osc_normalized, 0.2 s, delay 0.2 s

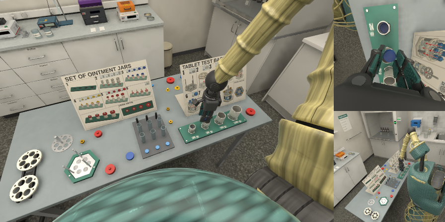R 491 -364 984, 0 0 -100, 94 -35 0, 30. Base. Head -20 51. Camera 122 -26 1601, 59 -21 -78, -34 -94 0

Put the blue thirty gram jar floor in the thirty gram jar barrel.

[-0.011, -0.020, -0.016, 0.000, 0.000, 0.000, 1.00, 0.000, 0.000, 0.000, 0.000, 0.000]
